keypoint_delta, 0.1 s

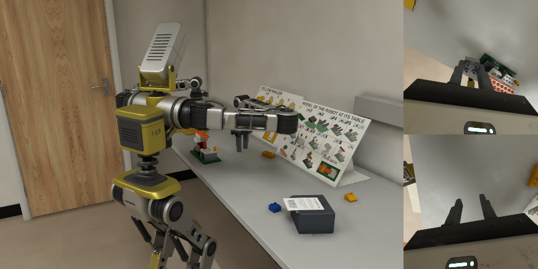R 161 532 1390, 0 100 0, 66 0 75, 40. L -42 497 1727, 1 100 1, 66 0 -75, 30. Base. Camera 644, -1 32 95, 100 4 0

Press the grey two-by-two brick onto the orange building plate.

R500500500 L507489452489500502511500494 B500500500
